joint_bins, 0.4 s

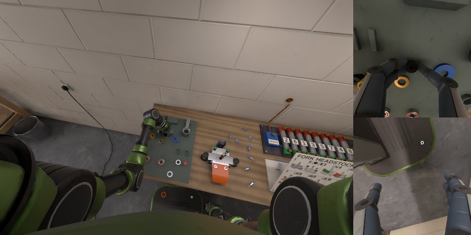R joints 21 -15 32 -3 -51 -1, 32 -206 538, 8 -3 -100, 95 -29 9, 126, tips 0 -75 146, 12 74 147, -12 74 147. L joints -4 9 81 40 -92 88, 505 119 848, 0 1 -100, -12 -99 0, 21, tips 0 20 145, 12 -18 147, -12 -17 146. Torso joints 735. Base. Camera 101 6 1726, 53 4 -84, 8 -100 0

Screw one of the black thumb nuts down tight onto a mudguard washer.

128 128 128 128 128 128 255 128 128 128 128 128 128 128 128 128 128 128 131 128 126 130 7 128 123 126 128 132 127 128 131 127 128 128 128 128
